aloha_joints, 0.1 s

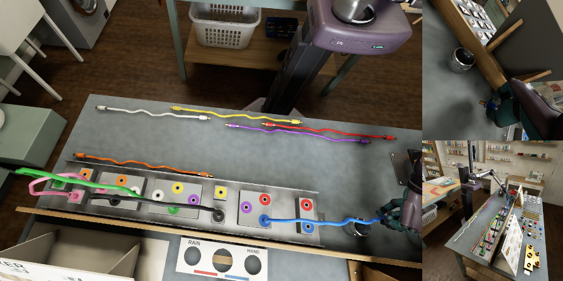R joints -54 83 -68 88 -68 -37 113, 662 108 923, 4 -21 -98, 98 22 0, 1, tips 15 36 123, 17 61 125, 7 45 63, -10 41 57, -22 41 51. Torso joints 804. Base. Camera 753 -376 1506, -41 -5 -91, -13 99 1
[-0.935, 1.452, -1.181, 1.537, -1.194, -0.644, 1.969, 0.01, 0.015, 0.036, 0.123, 0.017, 0.061, 0.125, 0.007, 0.045, 0.063, -0.010, 0.041, 0.057, -0.022, 0.041, 0.051, 0.804, 0.000, 0.000, 0.000]

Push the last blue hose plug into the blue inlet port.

[-0.950, 1.396, -1.221, 1.731, -1.029, -0.827, 1.612, 0.00, 0.019, 0.061, 0.112, 0.020, 0.036, 0.113, 0.007, 0.045, 0.063, -0.010, 0.042, 0.056, -0.021, 0.042, 0.051, 0.805, 0.000, 0.000, 0.000]
